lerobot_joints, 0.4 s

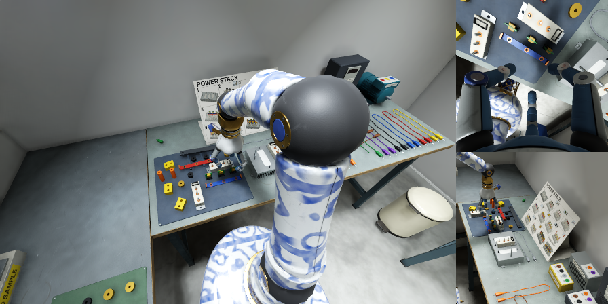R joints -4 10 3 117 0 53 91, 434 42 137, 0 1 -100, 10 -100 -1, 61, tips 0 -39 146, 33 19 147, -33 19 146. Torso joints 522. Base. Camera 16 135 690, 64 -13 -76, -20 -98 0
{"j1.pos": -3.7, "j2.pos": 10.1, "j3.pos": 2.7, "j4.pos": 116.9, "j5.pos": -0.2, "j6.pos": 52.8, "j7.pos": 90.9, "grip.pos": 43, "thumb_x.pos": 0.0, "thumb_y.pos": -38.5, "thumb_z.pos": 146.2, "index_x.pos": 32.9, "index_y.pos": 19.2, "index_z.pos": 146.7, "middle_x.pos": -33.1, "middle_y.pos": 19.5, "middle_z.pos": 146.4, "t1.pos": 522.4, "forward.pos": 0.0, "left.pos": 0.0, "turn_left.pos": 0.0}

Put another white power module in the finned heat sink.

{"j1.pos": -14.6, "j2.pos": 11.3, "j3.pos": 7.9, "j4.pos": 119.5, "j5.pos": -1.6, "j6.pos": 48.9, "j7.pos": 108.3, "grip.pos": 43, "thumb_x.pos": 0.0, "thumb_y.pos": -38.9, "thumb_z.pos": 146.2, "index_x.pos": 32.7, "index_y.pos": 19.2, "index_z.pos": 146.9, "middle_x.pos": -33.3, "middle_y.pos": 19.5, "middle_z.pos": 146.4, "t1.pos": 522.4, "forward.pos": -0.1, "left.pos": 0.0, "turn_left.pos": 0.0}
